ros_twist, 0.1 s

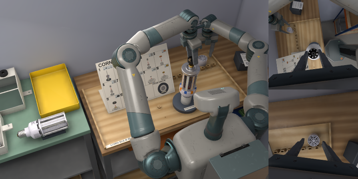R 749 -418 81, 0 0 -100, -27 -96 0, 81. L 500 -169 364, 0 -21 -98, -100 1 0, 46. Base. Camera -465 514 1468, 61 -23 -76, -38 -93 -2

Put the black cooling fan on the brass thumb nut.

right_twist: {linear: {x: 0.000, y: 0.000, z: 0.000}, angular: {x: 0.00, y: 0.00, z: 0.00}}
right_gripper: {position: 0.081}
left_twist: {linear: {x: -0.001, y: -0.004, z: 0.001}, angular: {x: 0.01, y: 0.00, z: -0.04}}
left_gripper: {position: 0.041}
cmd_vel: {linear: {x: 0.000, y: 0.000}, angular: {z: 0.00}}
